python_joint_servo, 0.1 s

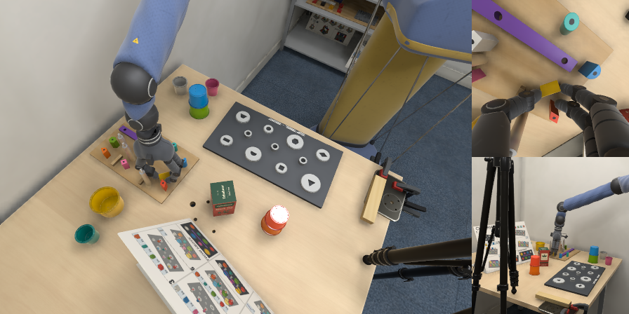R joints 69 80 -95 77 -57 5 -10, 625 -830 32, 13 6 -99, -15 99 4, 26, tips 0 -26 176, 15 26 178, -15 19 176. Torso joints 745. Base. Camera 930 -578 783, -49 -4 -87, -20 98 7
arm.servo_j([1.210, 1.392, -1.664, 1.352, -0.991, 0.086, -0.172])
arm.gripper.move(0.026)
arm.move_thumb(0.000, -0.026, 0.176)
arm.move_index(0.015, 0.026, 0.178)
arm.move_middle(-0.015, 0.019, 0.176)
torso.move(0.745)
base.move(0.000, 0.000, 0.000)

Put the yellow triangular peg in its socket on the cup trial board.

arm.gripper.move(0.011)
arm.move_thumb(0.000, -0.022, 0.174)
arm.move_index(0.015, 0.018, 0.176)
